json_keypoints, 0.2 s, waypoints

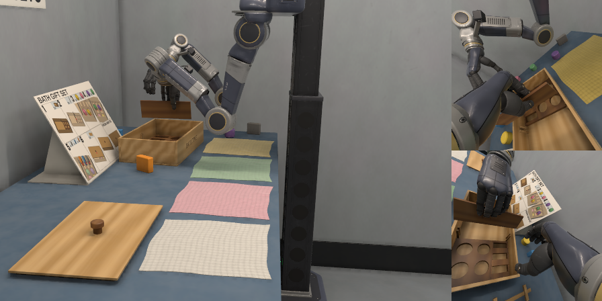R 457 -140 211, 2 15 -99, 57 81 14, 64, tips 15 7 124, 21 86 126, 4 87 125, -12 87 121, -28 89 109. L 371 -5 180, -1 -21 -98, 11 97 -21, 0, tips 16 -37 124, 21 -52 126, 5 -53 125, -12 -53 121, -28 -52 109. Base. Camera 34 1750 475, 8 -96 -26, -100 -8 2
{"right": {"points": [454.5, -158.8, 330.0, 432.9, -174.6, 205.7, 481.0, -106.3, 217.2], "thumb": [14.9, 7.2, 124.4], "index": [20.9, 86.3, 125.5], "middle": [3.7, 86.7, 125.2], "ring": [-12.2, 87.2, 121.5], "little": [-27.5, 89.1, 109.3]}, "left": {"points": [371.8, 19.9, 297.5, 371.7, 5.2, 178.0, 369.6, -14.6, 182.1], "thumb": [15.8, -36.9, 124.3], "index": [21.4, -51.9, 126.1], "middle": [4.7, -52.6, 124.8], "ring": [-11.7, -52.7, 121.1], "little": [-27.9, -52.2, 109.4]}, "base": [0.0, 0.0, 0.000]}

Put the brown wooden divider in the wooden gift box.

{"right": {"points": [457.9, -157.3, 320.1, 433.0, -179.6, 197.4, 487.0, -115.1, 203.7], "thumb": [15.1, 6.9, 124.4], "index": [20.9, 86.5, 125.5], "middle": [4.1, 86.8, 125.2], "little": [-27.3, 89.9, 109.0]}, "left": {"points": [371.0, 10.9, 286.4, 372.2, 5.0, 166.1, 369.7, -15.2, 168.8], "thumb": [18.3, -64.5, 112.3], "index": [19.4, -32.6, 117.5], "middle": [4.9, -47.7, 122.5], "ring": [-12.1, -52.2, 120.5], "little": [-27.6, -51.3, 109.1]}}
